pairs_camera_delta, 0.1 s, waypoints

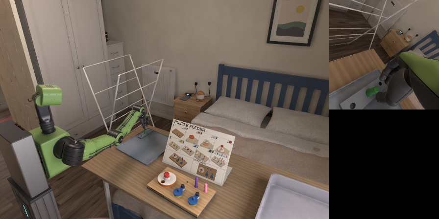R -156 134 1811, 14 90 41, 20 -43 88, 26, tips 15 27 124, 23 68 125, 6 68 125, -10 40 66. Base. Camera 995, -2 -90 -44

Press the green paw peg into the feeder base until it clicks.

position x=+1 y=+0 z=+1 rotation rx=+0.0 ry=+0.1 rz=+0.0 grip=+1 thumb thumb_x=+0 thumb_y=+0 thumb_z=+0 index index_x=+0 index_y=+0 index_z=+0 middle middle_x=+0 middle_y=+0 middle_z=+0 ring ring_x=+0 ring_y=+0 ring_z=+0 | base forward=+0 left=+0 turn_left=-0.1
